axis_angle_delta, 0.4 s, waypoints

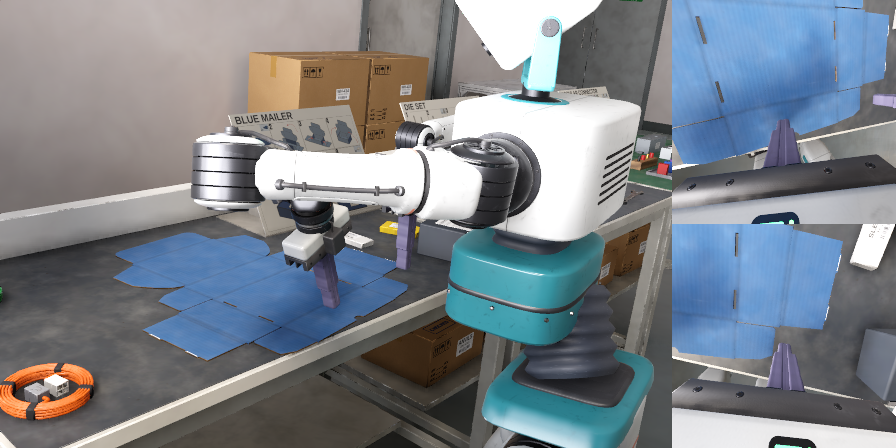R 343 -161 839, 0 -3 -100, -4 -100 3, 0. L 351 92 837, -2 -36 -93, -3 -93 36, 0. Base. Camera -281 1076 1350, 52 -80 -30, -83 -56 7

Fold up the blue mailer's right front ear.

right position: -0.2 -0.2 -2.8; rotation: -0.62 0.78 0.05 0.1; gripper: 0.0
left position: -0.1 -0.4 -2.9; rotation: -0.85 -0.49 0.20 1.0
base: 0.0 0.0 0.0
